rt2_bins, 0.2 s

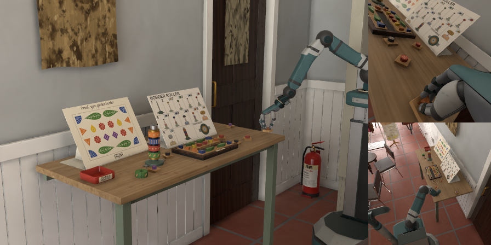R 486 -407 54, 18 10 -98, 49 -87 0, 10, tips 14 32 124, 24 55 126, 7 61 125. Base. Camera 2720 955 674, -72 -65 -23, -67 74 0

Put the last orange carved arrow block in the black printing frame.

0 129 129 140 128 128 128 255 128 128 128 128 128 128 128 128 128 128 128 128
